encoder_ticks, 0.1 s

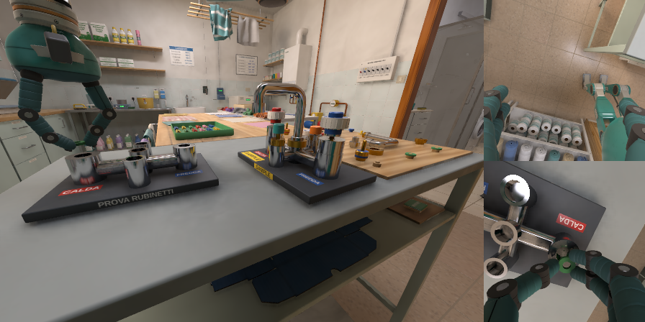R joints 112 37 -78 75 -80 86 141, 553 -16 949, 0 6 -100, -18 98 6, 10, tips 0 -14 145, 12 13 146, -12 14 146. L joints 100 118 -49 124 -56 106 -51, 301 380 1116, 0 0 -100, 0 -100 0, 126, tips 0 75 145, 12 -74 147, -12 -74 147. Torso joints 433. Base. Head -38 20. Camera 176 -57 1009, 74 -58 -34, -62 -79 0
3327,2473,1156,2898,1134,3028,3650,10,0,-14,145,12,13,146,-12,14,146,3185,3386,1492,3455,1416,3250,1468,126,0,75,145,12,-74,147,-12,-74,147,433,0,0,2048,1615,2275

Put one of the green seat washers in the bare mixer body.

3318,2483,1157,2916,1132,3017,3658,0,0,-8,142,12,8,144,-12,9,144,3185,3387,1491,3454,1415,3250,1467,126,0,75,145,12,-74,147,-12,-74,147,433,0,0,2048,1616,2275
